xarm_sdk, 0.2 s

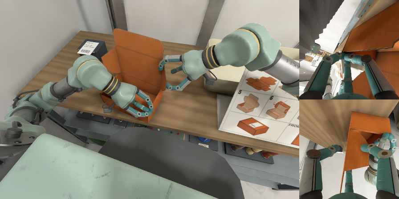R 449 71 1013, 11 70 -71, -89 39 25, 60, tips 0 -36 146, 35 22 146, -32 18 147. L 329 115 920, 9 -68 -72, 42 69 -60, 7, tips 0 -6 139, 4 -14 146, -8 -11 149. Base. Head 19 55. Camera 90 24 1364, 54 18 -82, 32 -95 0
right.set_servo_cartesian([449.1, 70.7, 1012.6, 160.8, 41.2, -126.6])
right.set_gripper_position(357)
right.move_thumb(0.0, -36.2, 146.4)
right.move_index(34.7, 21.8, 146.0)
right.move_middle(-31.6, 17.7, 146.6)
left.set_servo_cartesian([329.2, 115.1, 920.3, -140.5, 20.5, 164.7])
left.set_gripper_position(41)
left.move_thumb(0.0, -5.8, 138.8)
left.move_index(3.5, -14.0, 146.2)
left.move_middle(-8.5, -11.0, 149.4)
base.move(0.0, 0.0, 0.0)
head.move(18.6, 55.3)

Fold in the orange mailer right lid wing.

right.set_servo_cartesian([452.7, 66.7, 1014.5, 169.6, 44.0, -113.2])
right.set_gripper_position(341)
right.move_thumb(0.0, -36.2, 146.3)
right.move_index(31.7, 18.8, 146.0)
right.move_middle(-31.8, 18.0, 146.7)
left.set_servo_cartesian([329.5, 113.6, 910.6, -141.1, 20.0, 164.6])
left.set_gripper_position(0)
left.move_thumb(0.0, 0.4, 143.8)
left.move_index(-1.0, 0.5, 142.1)
left.move_middle(3.4, 2.1, 141.6)
